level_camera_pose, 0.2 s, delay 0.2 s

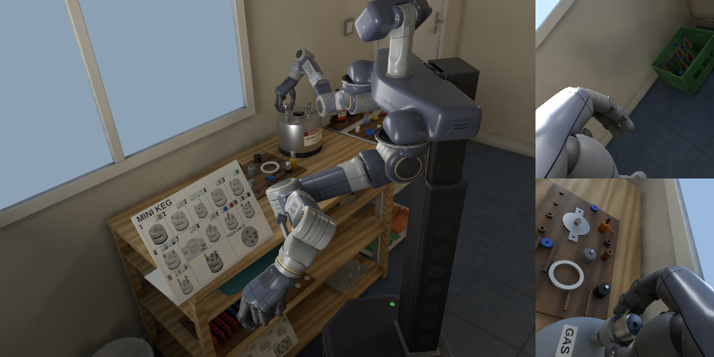R 21 750 1811, 0 100 0, -89 0 -46, 28, tips 15 24 124, 23 67 126, 6 68 125, -10 43 56, -22 42 51. L -66 721 622, 0 100 0, 93 0 37, 45, tips 15 -17 124, 24 -76 126, 7 -77 125, -10 -40 66, -21 -39 60. Base. Camera 979, -4 52 85, 100 8 0
R505687703500600500411500454028t500500500i500500500m500500500r500500500l500500500 L483680405500600500593500537045t500500500i500500500m500500500r500500500l500500500 B500500500

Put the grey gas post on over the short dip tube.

R506693703500600500411500454013t502517496i498490497m501493497l501499501 L483680405500600500593500537044r500500499
